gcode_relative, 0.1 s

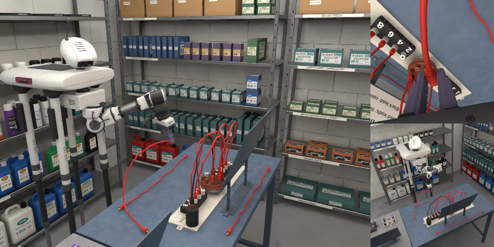R 770 -54 299, 17 20 -97, -88 48 -6, 15. Base. Camera 1479 -1237 835, -45 84 -31, 88 47 -1

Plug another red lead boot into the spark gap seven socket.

G91 G1 X-1.4 Y8.9 Z-9.6 A-2.7 B1.0 C3.1 S0.3
